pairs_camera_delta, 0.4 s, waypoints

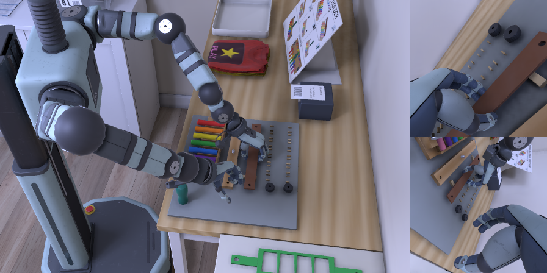R 72 140 1223, 51 74 43, 42 -65 63, 51, tips 13 8 105, 20 71 105, 5 71 105, -8 34 56. L 151 66 1477, 4 70 72, -99 -8 13, 27, tips 13 -19 104, 20 -58 105, 5 -59 105, -8 -34 50. Base. Camera 1908, -4 -70 -71

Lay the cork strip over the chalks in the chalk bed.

R: position x=+0 y=+0 z=+0 grip=+1 thumb thumb_x=+0 thumb_y=+1 thumb_z=+0 index index_x=-1 index_y=+0 index_z=+0 middle middle_x=+0 middle_y=+0 middle_z=+0 ring ring_x=+0 ring_y=+0 ring_z=-1 | L: position x=-25 y=-39 z=-30 rotation rx=+0.1 ry=+0.3 rz=+0.4 grip=-15 thumb thumb_x=+1 thumb_y=-12 thumb_z=-3 index index_x=-1 index_y=+7 index_z=-2 middle middle_x=+0 middle_y=+6 middle_z=-2 ring ring_x=+0 ring_y=-1 ring_z=-2 | base forward=+0 left=+0 turn_left=+0.0
